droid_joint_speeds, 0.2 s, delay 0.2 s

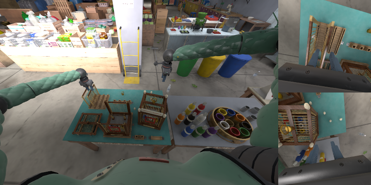R joints 107 51 -125 110 -87 66 -26, 731 -290 1151, 0 0 -100, 99 -15 0, 40. L joints 68 50 -88 79 79 -73 21, 859 419 964, -1 -1 -100, -16 -99 1, 34. Torso joints 924. Base. Head -7 49. Camera 145 -8 1680, 65 -8 -76, -12 -99 0

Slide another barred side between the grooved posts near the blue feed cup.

[0.00, 0.00, 0.00, 0.00, 0.00, 0.00, 0.00, 0.63, -0.02, 0.00, 0.01, 0.00, 0.00, 0.03, 0.01, 0.69, 0.000, 0.000, 0.000, 0.00, 0.00, 0.00]
